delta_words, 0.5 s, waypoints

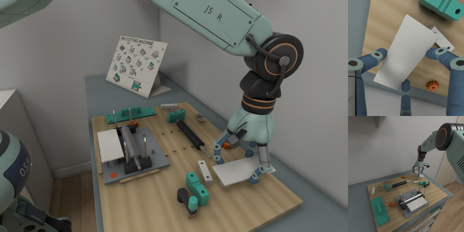R 171 308 326, 1 100 0, -32 0 95, 76, tips 0 -45 148, 41 23 146, -41 23 147. Base. Camera 1237, 1 49 87, 100 -3 0

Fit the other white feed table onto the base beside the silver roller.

R left 92 up 7 away 57 cw 33 close 15t500507499i497496499m503495500 B500500500
